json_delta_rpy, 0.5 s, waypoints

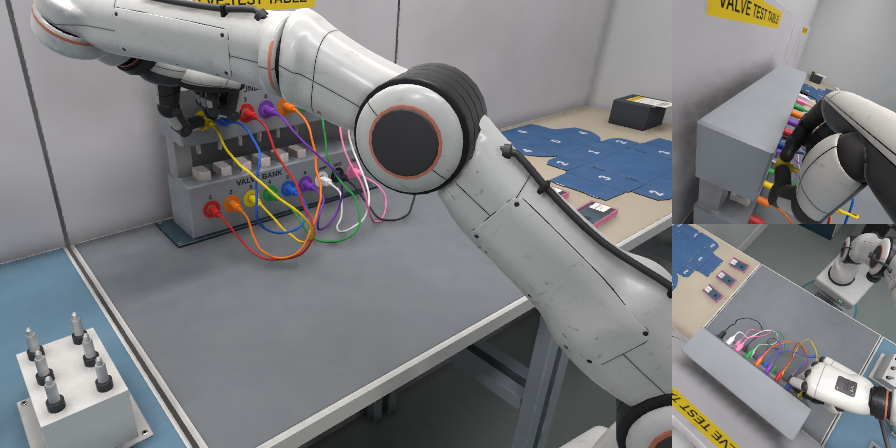R 747 216 1060, 37 -21 -90, 13 -95 27, 0, tips 24 52 155, 26 79 157, 9 64 89, -14 61 80, -32 59 72. Base. Camera -83 460 1312, 77 -45 -45, -50 -87 1

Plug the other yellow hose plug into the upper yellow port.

{"arm": {"position": {"x": -5.5, "y": -1.2, "z": -1.1}, "rotation": {"roll": 0.0, "pitch": -2.5, "yaw": 0.8}, "grip": 0.03, "thumb": {"thumb_x": -0.1, "thumb_y": -4.2, "thumb_z": 0.1}, "index": {"index_x": -0.5, "index_y": 4.3, "index_z": 0.1}, "middle": {"middle_x": 0.0, "middle_y": 0.0, "middle_z": -0.1}, "ring": {"ring_x": -1.0, "ring_y": 0.3, "ring_z": 0.4}, "little": {"little_x": 0.5, "little_y": 0.0, "little_z": -0.2}}, "base": {"forward": 0.1, "left": 0.1, "turn_left": 0.0}}
